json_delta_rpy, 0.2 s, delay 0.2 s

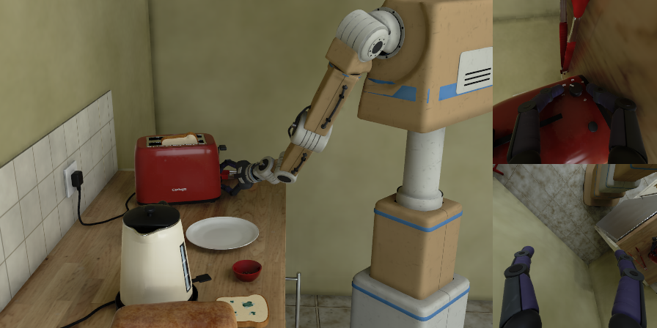R 365 -368 1399, 0 0 -100, 0 100 0, 126, tips 0 -74 146, 0 74 147. L 579 254 952, 93 6 -37, -37 11 -92, 35, tips 0 26 146, 0 -26 146. Camera -795 1341 1621, 71 -62 -33, -66 -75 0

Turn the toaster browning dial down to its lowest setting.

{"left": {"position": {"x": -0.2, "y": -0.6, "z": 0.5}, "rotation": {"roll": 4.9, "pitch": 4.0, "yaw": -0.5}}}
